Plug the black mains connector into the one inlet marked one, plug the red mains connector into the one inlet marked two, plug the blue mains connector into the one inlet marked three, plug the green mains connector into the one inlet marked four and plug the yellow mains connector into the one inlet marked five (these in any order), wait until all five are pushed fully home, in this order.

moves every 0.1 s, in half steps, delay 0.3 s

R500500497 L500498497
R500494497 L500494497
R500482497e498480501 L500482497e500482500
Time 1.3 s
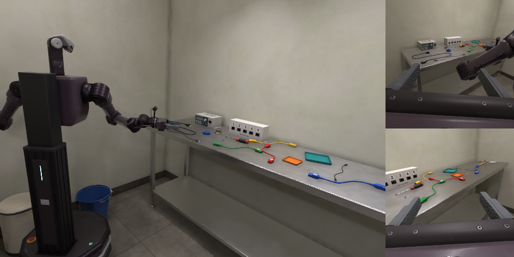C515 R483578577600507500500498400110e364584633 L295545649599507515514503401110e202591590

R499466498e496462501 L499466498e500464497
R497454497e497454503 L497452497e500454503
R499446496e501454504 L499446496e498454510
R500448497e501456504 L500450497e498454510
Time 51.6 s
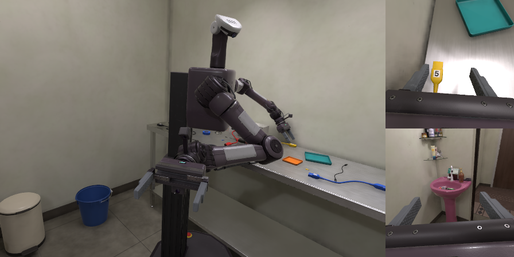C515 R489556345477507403403498523110e571563446 L681607628548574454431500428076e581517634

L508526501
L504532499
L500530500
L497528500
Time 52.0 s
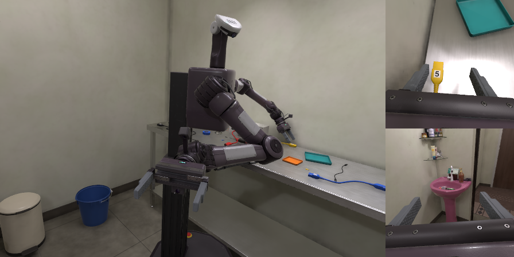C515 R489556344477507403403498523110e571563446 L682609629548575454431500428076e584519632

L497522500
L497512497
L499502498500498500500
hold
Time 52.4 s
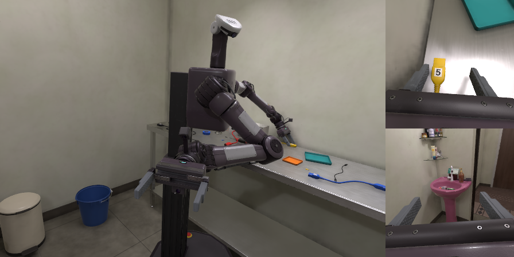C515 R489556345477507403403498523110e571563446 L683616629548575454430500428076e586523630

L496496498500500500460
L496496498500500500460
L497496500500500500460
hold
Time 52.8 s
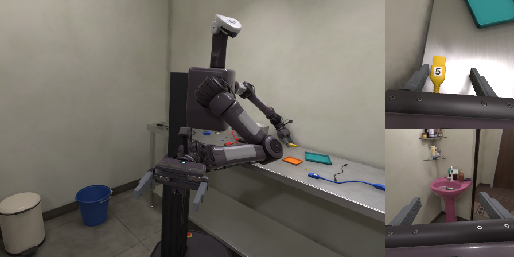C515 R489556345477507403403498523110e571563446 L683617629548575454431500428076e586523630

L497498497500500500460
L497498497500500500460
L496498498500500500460
L497496500500500500464
hold
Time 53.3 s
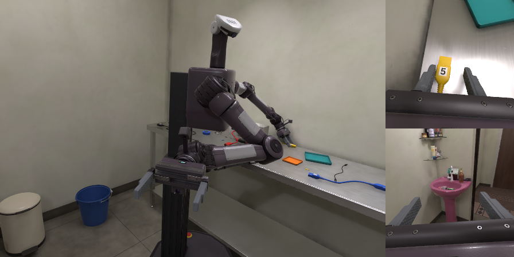C515 R489556345477507403403498523110e571563446 L683617629548575454431500428037e587523630

hold
hold
hold
hold
